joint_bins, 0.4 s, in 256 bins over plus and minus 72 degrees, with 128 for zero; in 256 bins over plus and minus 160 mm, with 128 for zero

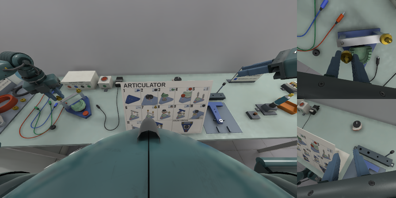R joints 96 99 -81 121 -68 61 -21, 408 -352 318, 53 46 -71, 65 -76 0, 30. L joints 70 76 -76 89 -95 85 43, 434 479 133, -1 0 -100, 50 -87 -1, 24. Torso joints 460. Base. Head 0 52. Camera 104 0 541, 62 0 -79, 0 -100 0

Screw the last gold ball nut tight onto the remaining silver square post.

128 128 128 128 128 128 128 69 125 126 127 119 128 123 121 52 128 128 128 128 128 128
